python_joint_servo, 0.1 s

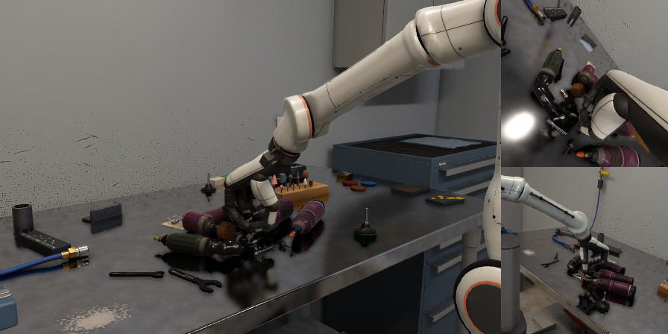R joints 75 -5 122 0 30 -31, 214 -504 21, -12 -7 -99, 50 -86 0, 0, tips 25 54 154, 27 78 157, 9 63 91, -14 59 82, -31 59 74. Torso joints 387. Camera 586 364 347, -38 -90 -19, -92 39 1
arm.servo_j([1.314, -0.084, 2.123, -0.006, 0.520, -0.546])
arm.gripper.move(0.000)
arm.move_thumb(0.025, 0.054, 0.154)
arm.move_index(0.027, 0.078, 0.157)
arm.move_middle(0.009, 0.063, 0.091)
arm.move_ring(-0.014, 0.059, 0.082)
arm.move_little(-0.031, 0.059, 0.074)
torso.move(0.387)

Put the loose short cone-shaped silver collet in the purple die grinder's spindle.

arm.servo_j([1.325, -0.120, 2.100, 0.018, 0.605, -0.617])
arm.move_thumb(0.024, 0.056, 0.153)
arm.move_index(0.026, 0.076, 0.155)
arm.move_ring(-0.015, 0.060, 0.082)
arm.move_little(-0.030, 0.059, 0.074)
